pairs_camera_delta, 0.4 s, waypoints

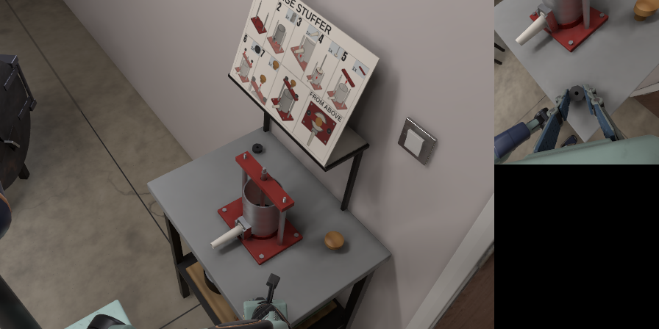R 35 359 1265, -4 11 99, 100 -5 5, 32. Base. Camera 1224, 1 -65 -76

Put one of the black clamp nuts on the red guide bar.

position x=+0 y=-9 z=-8 rotation rx=+0.0 ry=+0.3 rz=+0.4 grip=-32 | base forward=+0 left=+0 turn_left=+0.0
